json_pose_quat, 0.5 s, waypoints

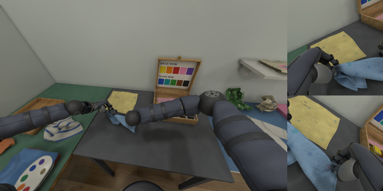R 489 102 822, 2 13 -99, 99 -13 1, 0, tips 17 47 121, 22 58 125, 3 51 122, -11 43 56, -22 42 51. L 515 263 862, 7 -33 -94, -99 11 -11, 0, tips 21 -52 120, 25 -62 128, 5 -40 118, -10 -43 56, -22 -42 51. Base. Head 5 42. Camera 134 8 1371, 74 7 -67, 9 -100 0
{"right": {"position": [0.489, 0.102, 0.822], "rotation": [0.041, -0.750, -0.658, -0.052], "gripper": 0.000, "thumb": [0.017, 0.047, 0.121], "index": [0.022, 0.058, 0.125], "middle": [0.003, 0.051, 0.122], "ring": [-0.011, 0.043, 0.056], "little": [-0.022, 0.042, 0.051]}, "left": {"position": [0.515, 0.263, 0.862], "rotation": [0.088, 0.652, -0.738, 0.149], "gripper": 0.000, "thumb": [0.021, -0.052, 0.120], "index": [0.025, -0.062, 0.128], "middle": [0.005, -0.040, 0.118], "ring": [-0.010, -0.043, 0.056], "little": [-0.022, -0.042, 0.051]}, "base": [0.000, 0.000, 0.000], "head": [0.088, 0.731]}

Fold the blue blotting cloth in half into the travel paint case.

{"right": {"position": [0.493, 0.098, 0.860], "rotation": [0.047, -0.731, -0.676, -0.075], "thumb": [0.019, 0.069, 0.108], "index": [0.020, 0.041, 0.118], "middle": [0.005, 0.042, 0.117], "little": [-0.021, 0.041, 0.052]}, "left": {"position": [0.516, 0.258, 0.883], "rotation": [0.077, 0.654, -0.740, 0.135], "thumb": [0.020, -0.073, 0.107], "index": [0.019, -0.035, 0.116], "middle": [0.005, -0.039, 0.117], "little": [-0.021, -0.041, 0.051]}, "head": [0.090, 0.732]}
